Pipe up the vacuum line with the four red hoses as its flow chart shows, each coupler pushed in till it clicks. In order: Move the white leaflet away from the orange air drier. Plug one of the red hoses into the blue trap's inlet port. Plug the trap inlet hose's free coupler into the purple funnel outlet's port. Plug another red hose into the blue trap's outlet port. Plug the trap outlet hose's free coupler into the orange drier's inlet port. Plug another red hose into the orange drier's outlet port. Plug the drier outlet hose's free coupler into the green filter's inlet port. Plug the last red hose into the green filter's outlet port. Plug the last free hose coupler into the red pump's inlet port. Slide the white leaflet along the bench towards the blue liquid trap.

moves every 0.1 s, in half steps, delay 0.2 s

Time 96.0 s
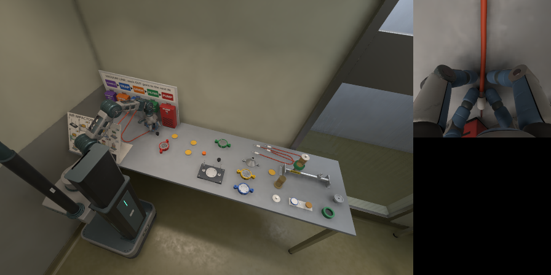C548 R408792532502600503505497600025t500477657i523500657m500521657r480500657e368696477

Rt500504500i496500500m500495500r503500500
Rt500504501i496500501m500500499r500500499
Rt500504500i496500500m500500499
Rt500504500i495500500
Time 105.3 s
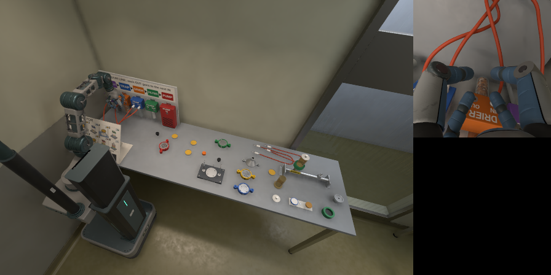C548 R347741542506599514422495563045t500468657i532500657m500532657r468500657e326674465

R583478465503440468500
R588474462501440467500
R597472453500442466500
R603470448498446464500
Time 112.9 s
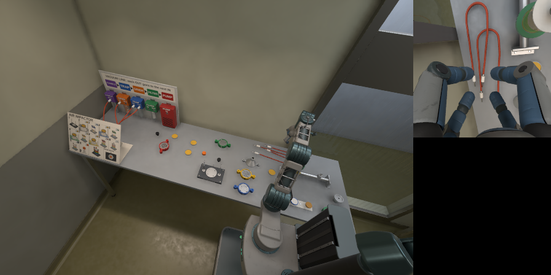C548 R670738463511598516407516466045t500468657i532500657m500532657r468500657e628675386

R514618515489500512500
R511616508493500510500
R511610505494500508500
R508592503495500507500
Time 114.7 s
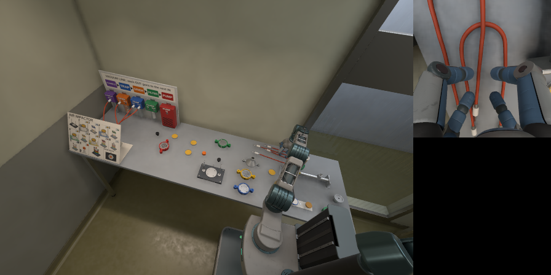C548 R674782468496600502407497464045t500468657i532500657m500532657r468500657e645700405

R501534498
R501522498
R497512500
R483504503500498500500
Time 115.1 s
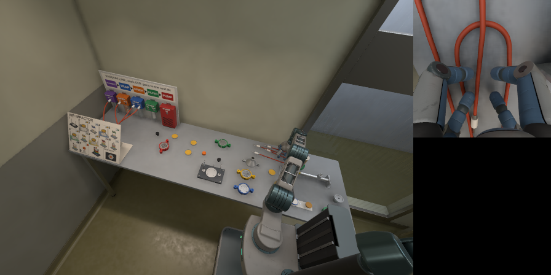C548 R674790468496600501407497464045t500468657i532500657m500532657r468500657e645702406

R470500504500494500500
R462500505502492501500
R460500508502494501500
R461498507500494500500
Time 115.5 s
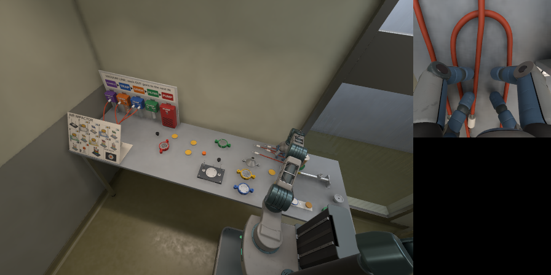C548 R670791469496600502408497461045t500468657i532500657m500532657r468500657e643702407

R460500508500494500500
R461500510500494500500
R464500509
R474496513
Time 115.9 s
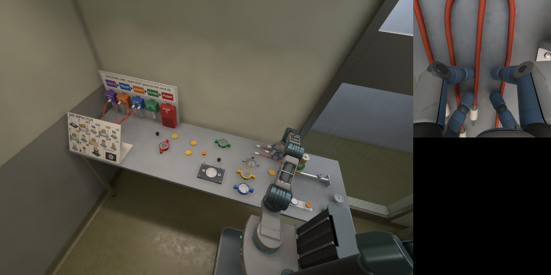C548 R661791470496600502410497457045t500468657i532500657m500532657r468500657e639699407

R483496517500504500500
R492498514
R498500506500502500500
hold
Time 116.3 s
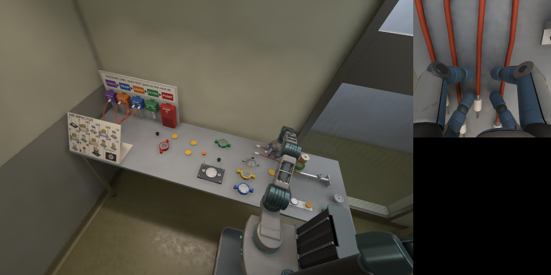C548 R657791473496600502410497457045t500468657i532500657m500532657r468500657e635700409

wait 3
R494500505500502500500
R489502509500504500500
R490508508
R496512502
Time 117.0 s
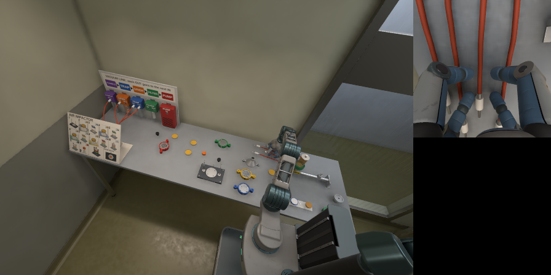C548 R656791474496600502409497459045t500468657i532500657m500532657r468500657e635701410

R500508500
hold
hold
R500508500499500502500t500504501i496500501m500495500r504500501
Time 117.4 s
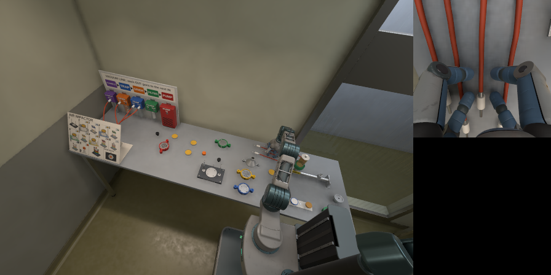C548 R655792475496600502409497460044t500469657i532500657m500532657r468500657e634702410

Rr504500500
Rt500504500m500495500r504500500
Rt500506500i495500500m500495500r505500500
Rt500506500i495500500m500495500r505500500
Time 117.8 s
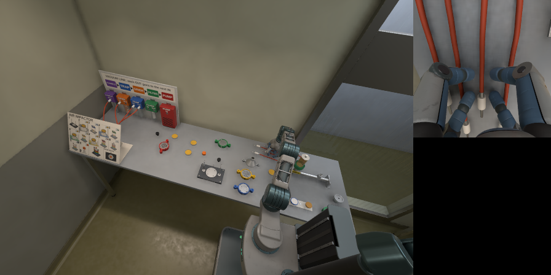C548 R655792475496600502408497460039t500471658i530500657m500529658r471500658e634702411

Rt500505500i495500500m500495500r505500500
Rt500505500i495500500m500495500r505500500
Rt500505500i495500500m500495500r505500500
Rt500505500i495500500m500495500r505500500
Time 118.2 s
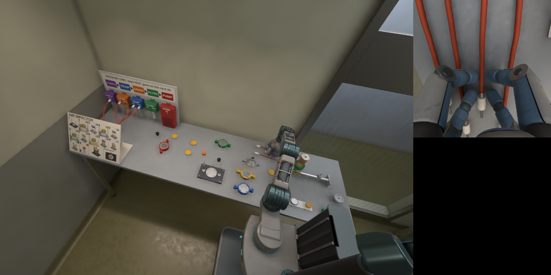C548 R655792475496600502408497460027t500477657i525500657m500524658r476500657e634702411

Rt500505500i496500500m500495500r505500500
Rt500505500i496500500m500495500r505500500
Rt500504500i496500500m500495500r505500500
Rt500505500i495500500m500494500r501500500
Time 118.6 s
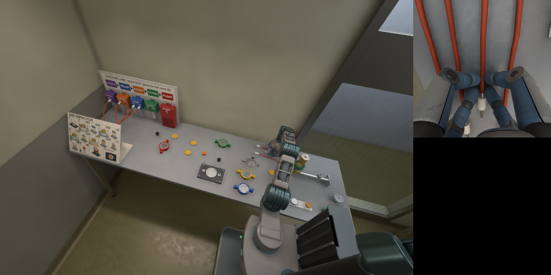C548 R655792475496600502408497460016t500483657i519500657m500518658r481500658e634702411

Rt500501500i495500500m500493499
Ri494500499m500492498r500500499
Ri498500499m500491498
Rt500511495i485500493m500483491r515500493
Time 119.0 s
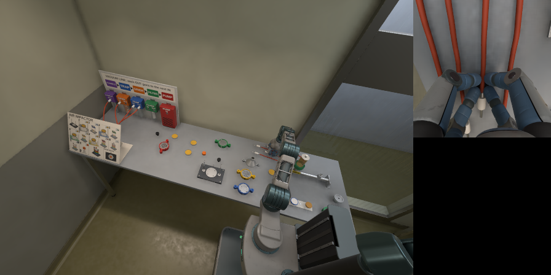C548 R655791475496600502408497460013t500485659i518500658m500516659r482500658e634702411

Rt500520489i472500483m500471481r528500484
Rt500527483i463500473m500462470r537500474
Ri465500474m500462471
R498504499
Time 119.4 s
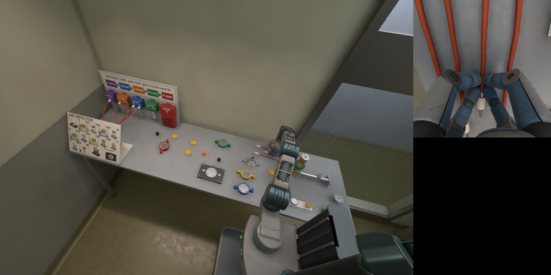C548 R655792475496600501409497460010t500485658i515500658m500514659r485500657e634702411

R500498500
R500488500
R500476500t500523486i468500478m500465475r532500478
R503460500507496497500t500518490i476500485m500473482r525500485
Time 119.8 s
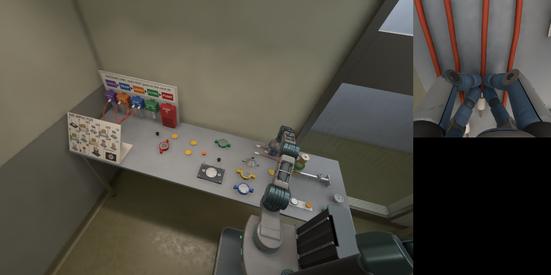C548 R655792475496600501409496460009t500486658i514500657m500514659r485500657e634702411

R508442503513490495500t500513494i483500491m500480489r517500491
R512420504519486494500t500513493m500480488
R515398506526484494500
R516386509530484496500t500514492i481500489m500478487r519500489
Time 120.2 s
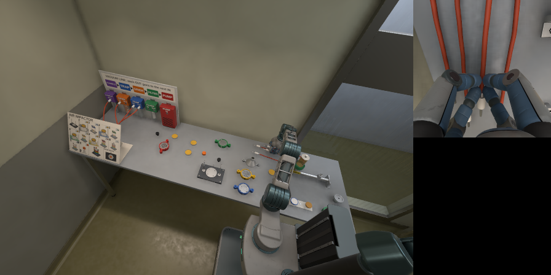C548 R656783476497600506410500457009t500486658i515500657m500514659r485500657e633696407

R516382509532486500500e514448439
R514382512531492505500t500517491i478500486m500475484r523500487e523460443
R512380514532498510500t500519489i475500484m500471481r526500484
R507380517532506517500t500521487i471500481m500468478r529500481
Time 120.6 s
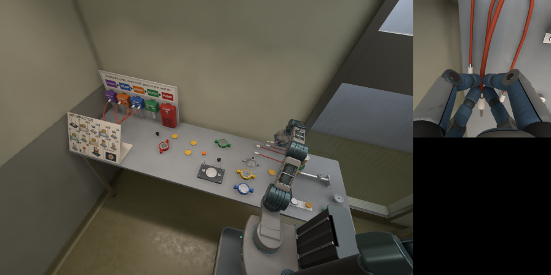C548 R658763478499597524415511449009t500486658i515500658m500514659r485500657e634683395

R502380518530516524500t500523486i468500478m500465475r532500478
R497382515528526527500t500526484i466500475m500462472r535500475
R486382512524532529500
R476382510519536528500
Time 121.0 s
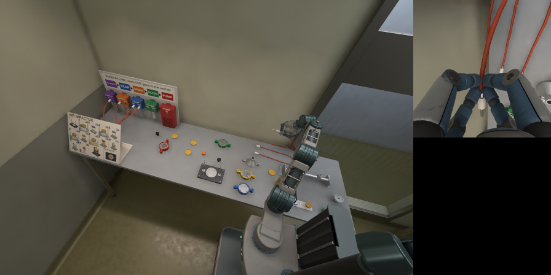C548 R660734482490587548412515456009t500486658i515500657m500514659r485500657e640679387

R471384506518540527500
R466384503516544526500
R458384500516548526500
R456388501518550527500
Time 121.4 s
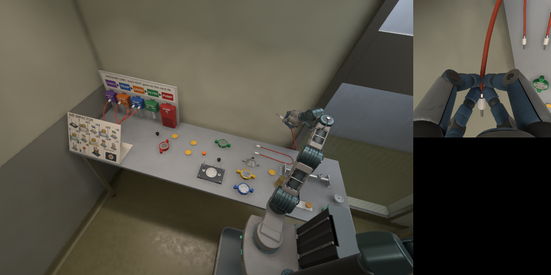C548 R656708485489576564402501482009t500486658i515500657m500514659r485500657e641677382

R452390503519548528500
R452394503521546529500
R452402503525544530500
R451414504530540531500
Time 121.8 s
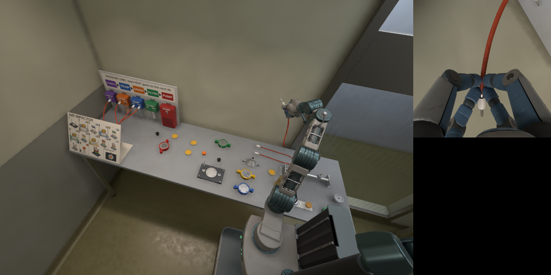C548 R648686485498567574402483513009t500486658i515500657m500514659r485500657e631672377

R449424506535534527500
R455430505538530522500
R456428501539526518500
R455418491538524512500
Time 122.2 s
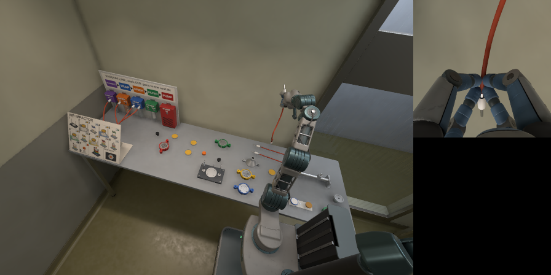C548 R636663486509550586419453536009t500486658i515500657m500514659r485500657e615668371

R459404478536522508500
R465396466529516504500
R475394453522512501500
R488402438516512499500
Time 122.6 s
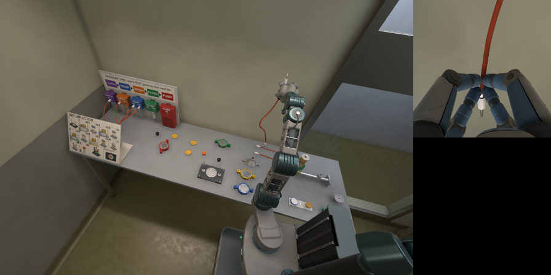C548 R627645484521526594432435533009t500486658i514500657m500514659r485500657e600667364

R495418423511514498500
R502440421510516497500
R508464430508514499500
R509484453506510499500
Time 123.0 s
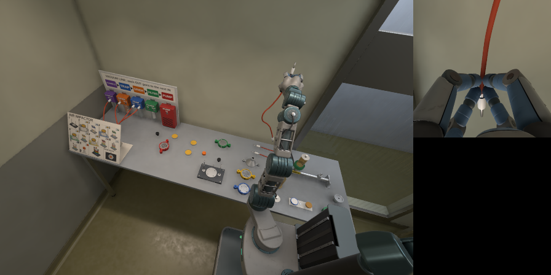C548 R624624471529514595435430531009t500486658i514500657m500514659r485500657e593667361

R508494479
R502500497
hold
R500500500500502500500
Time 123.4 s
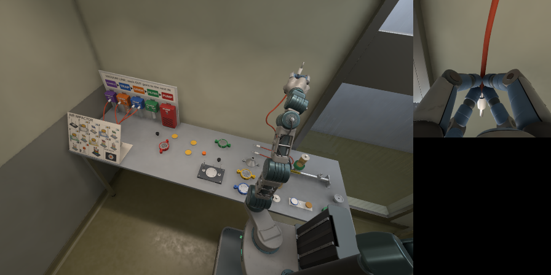C548 R626619460536510593437429532009t500486658i514500657m500514659r485500657e589667355

hold
hold
R500500500
hold
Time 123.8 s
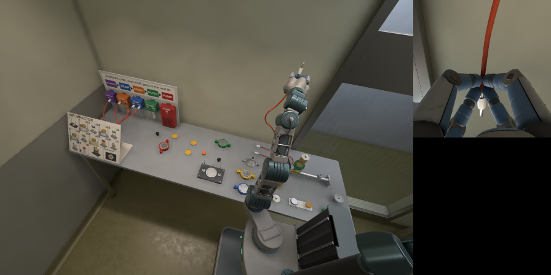C548 R626619460537510592437429533009t500486658i514500657m500514659r485500657e589667356

hold
B502500500
B506500500
B510500500
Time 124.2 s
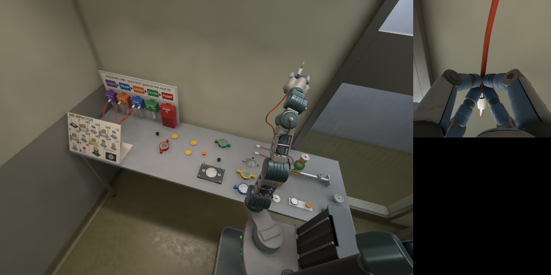C548 R626619460537510592437429533009t500486658i514500657m500514659r485500657e588667356

B515500500
B519500500
B523500499
B528500499
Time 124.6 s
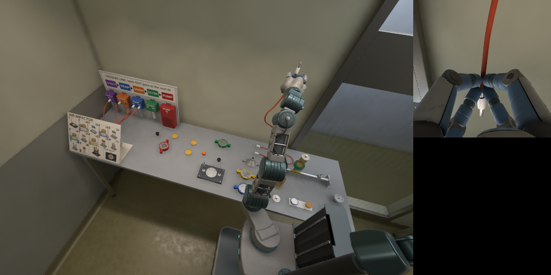C548 R622619461537510592437429533009t500486658i514500657m500514659r485500657e584667357

B532500499
B536500499
B540500499
B543500498
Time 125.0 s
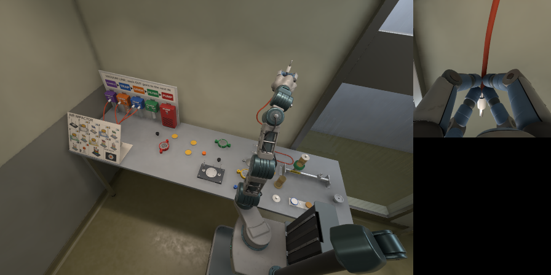C548 R610619464537510592437429533009t500486658i515500657m500514659r485500657e573667360

B547500498
B550500498
B553500499
B556500499
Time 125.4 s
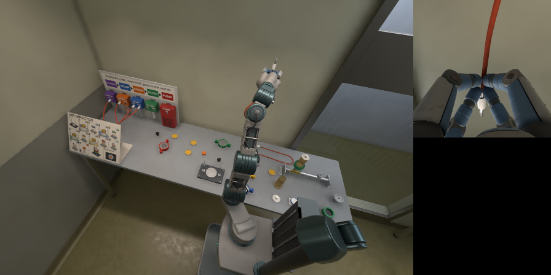C548 R592619469537510592438429533009t500486658i515500657m500514659r485500657e554667365

B560500498
B562500498
B564500498
B566500498
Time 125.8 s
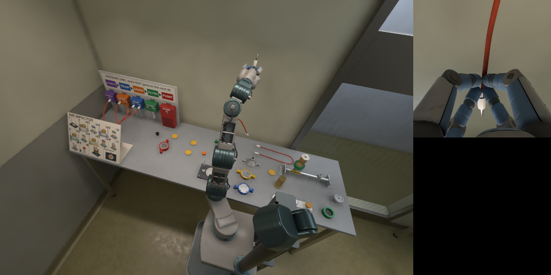C548 R569619475538510592438429533009t500486658i515500657m500514659r485500657e530667371

B568500498
B569500498
B571500498
B572500498
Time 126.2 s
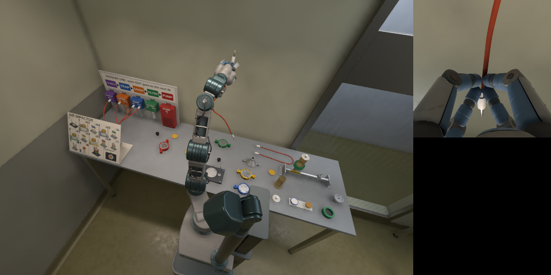C548 R541619482538510592438429534009t500486658i515500657m500514659r485500657e502667378

B572500498
B573500498
B573499497
B573499497
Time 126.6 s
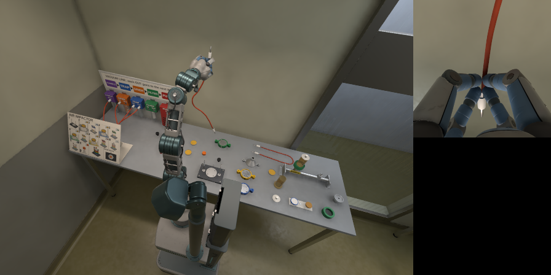C548 R510619491539510592438429534009t500486658i515500657m500514659r485500657e471667387

B573500499
B573500501
B571500499
B570500498
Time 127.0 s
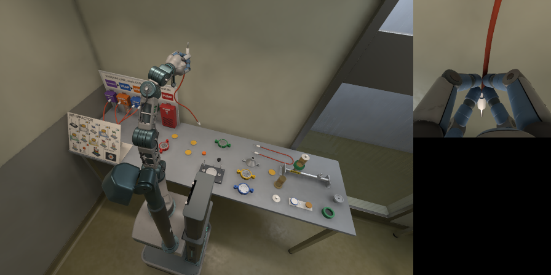C548 R480619499540510591438429535009t500486658i515500657m500514659r485500657e439667396

B569500498
B567500498
B565500498
B563500498
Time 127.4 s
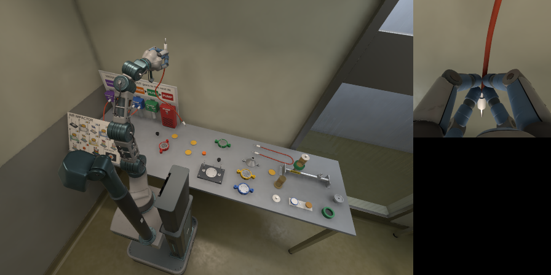C548 R450619508540510591438429535009t500486658i515500657m500514659r485500657e409667404

B561500498
B558500498
B555500498
B552500498
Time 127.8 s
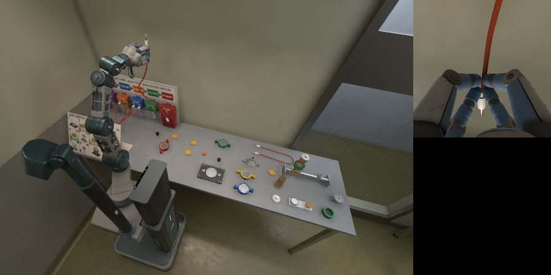C548 R423619515541510591439429535009t500486658i515500657m500514659r485500657e382667412

B549500499
B546500499
B542500499
B538500499
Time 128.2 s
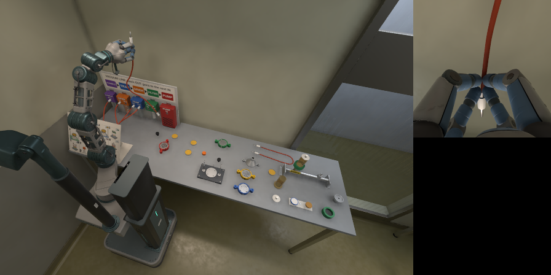C548 R401619522541510591439429536009t500486658i515500657m500514659r485500657e359667419

B534500499
B530500499
B526500499
B522500499
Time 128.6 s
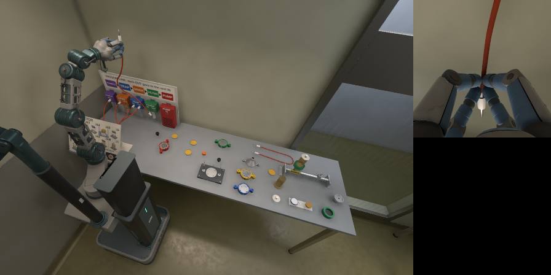C548 R385619527541510591439429536009t500486658i515500657m500514659r485500657e343667424

B518500500
B514500500
B509500500
hold
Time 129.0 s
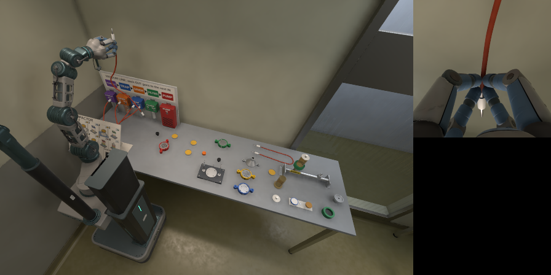C548 R376619530542510590439429536009t500486658i514500657m500514659r485500657e333667427

hold
hold
hold
hold
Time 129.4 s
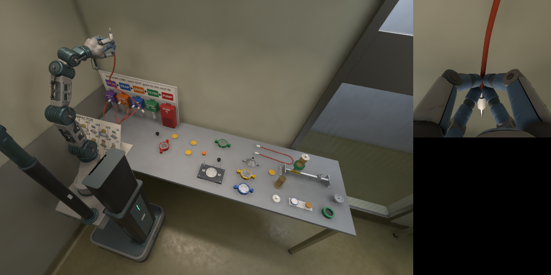C548 R374619530542510590439429536009t500486658i514500657m500514659r485500657e331667428

hold
hold
hold
R506536502490496503500
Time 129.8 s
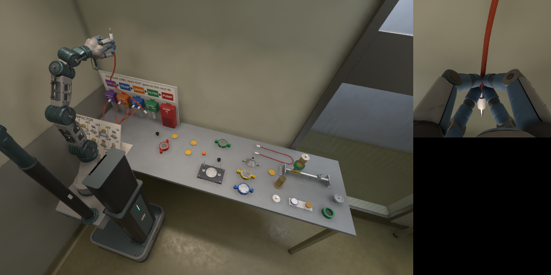C548 R374619530541510590439429536009t500486658i514500657m500514659r485500657e331667427

R513576506481492509500
R518602505475492512500
R515616506472496512500
R511622505472502512500
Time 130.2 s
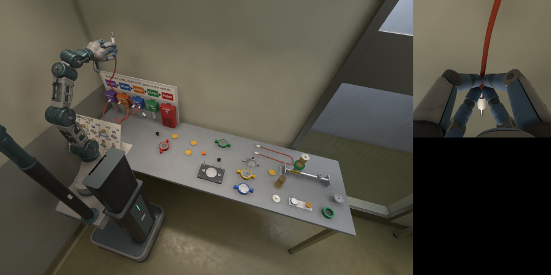C548 R375627531539517591440430539009t500486658i514500657m500514659r485500657e333667424

R512622504473510510500
R512620501474518509500
R506622499475524507500
R500622497474528509500
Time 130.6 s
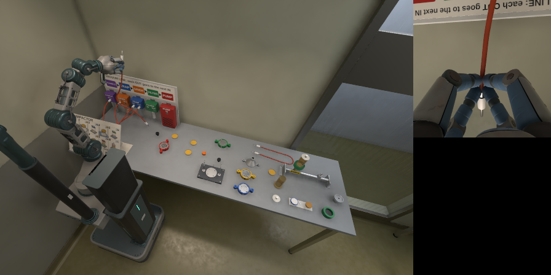C548 R378653532538538585446435553009t500486658i515500657m500514659r485500657e334667419

R495622497473528510500
R483620493471520514500
R468616490467510519500
R449604489464494524500
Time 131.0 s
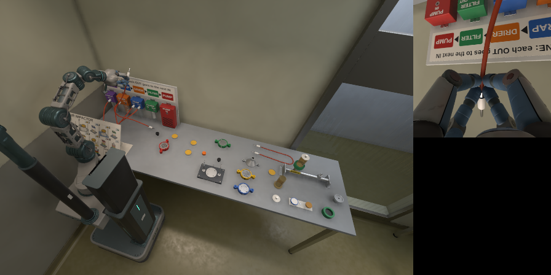C548 R379680531549555568462443573009t500486658i515500657m500514659r485500657e326667423

R434596490460480528500
R422588489458470532500
R414580491458466532500
R410578496462468527500
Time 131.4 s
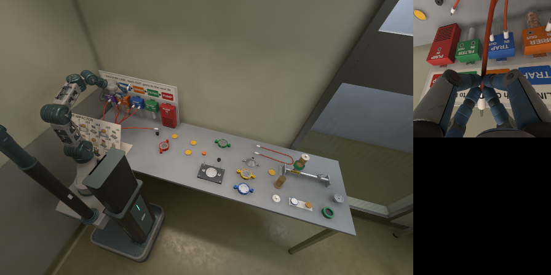C548 R368704528537577551467459585009t500486658i515500657m500514659r485500657e326667428

R410582500465474519500
R413588509473480510500
R420592517479486505500
R442600520479492505500
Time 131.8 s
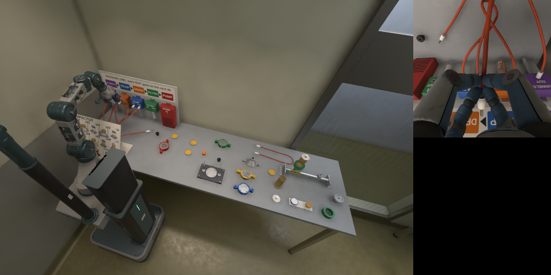C548 R349723526512594531455477586009t500486658i515500657m500514659r485500657e329667435

R462602522480496508500
R486590520483498510500
R499568512487500508500
R504536505494500505500
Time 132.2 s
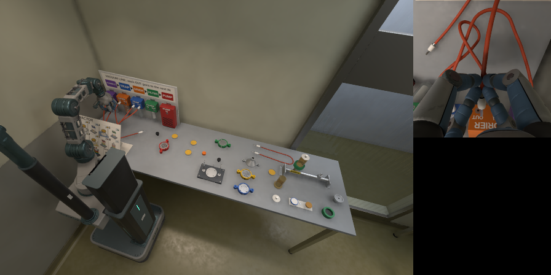C548 R335744530507598516449489585009t500486658i515500657m500514659r485500657e327671448

hold
Rt500521488i472500482m500469479r528500482
Rt500515492i480500488m500477486r520500489
Rt500513494i483500491m500480489r517500491
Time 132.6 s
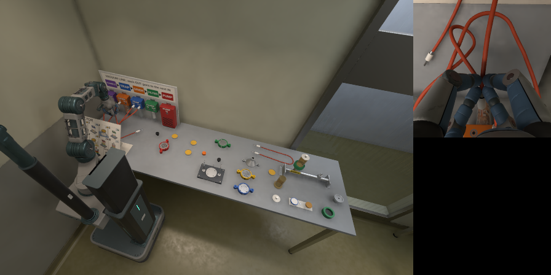C548 R335754531503599510449493586009t500486658i515500657m500514659r485500657e329673454

Rt500513493m500480488
hold
R502500501i483500490
hold
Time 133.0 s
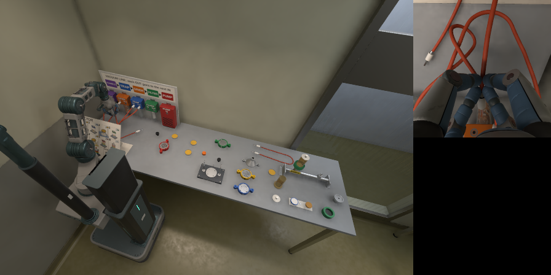C548 R335754531503599511449492586009t500486658i515500658m500514659r485500657e329673454

hold
hold
R511498515497500500500
R523496531496502502500
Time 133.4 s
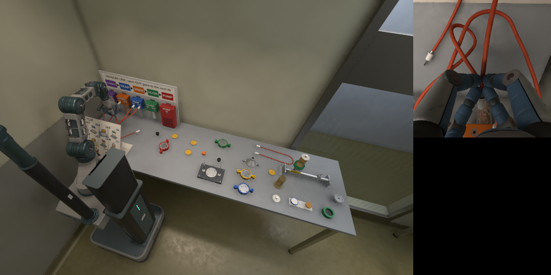C548 R335754532503599511449492586009t500486658i515500657m500514659r485500657e329673454

R530498541496502502500
R527496541
R521496539497500500500
R518498537
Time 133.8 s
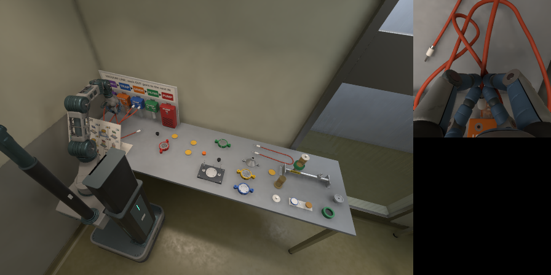C548 R340753538502600508450494587009t500486658i515500657m500514659r485500657e332676461

R513500531t500514492i481500489m500478487r519500489
R508500523t500517491i478500486m500475484r523500487
R506498519t500519489i474500484m500471481r526500484
R506498519t500521487i471500481m500468478r529500481
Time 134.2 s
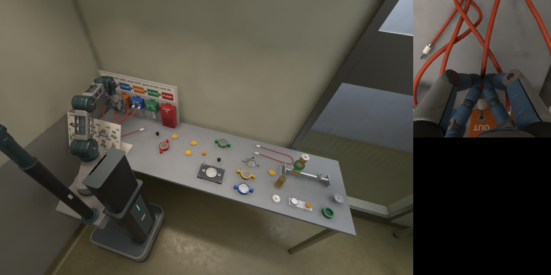C548 R343753545502600507450495587009t500486658i515500657m500514659r485500657e335681469

Rt500523485i468500477m500465474r532500478
Rt500526483i465500474m500462471r535500475
R500500503
hold
